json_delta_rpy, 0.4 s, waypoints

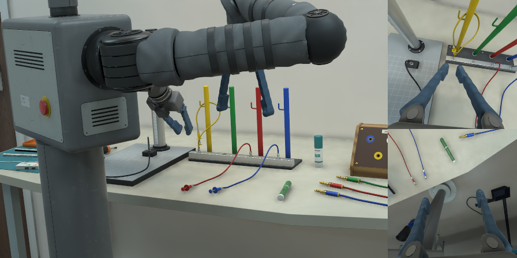R 376 -182 257, 0 1 -100, 20 -98 0, 124. L 491 250 123, 60 27 -75, 42 -91 1, 20. Camera -605 -1347 559, 56 79 -22, 81 -59 -6

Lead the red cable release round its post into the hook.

{"right": {"position": {"x": -11.7, "y": -32.0, "z": 0.0}, "rotation": {"roll": -0.3, "pitch": 0.2, "yaw": 0.0}}, "left": {"position": {"x": -62.0, "y": -95.5, "z": -27.4}, "rotation": {"roll": -5.0, "pitch": 11.8, "yaw": -2.0}}}
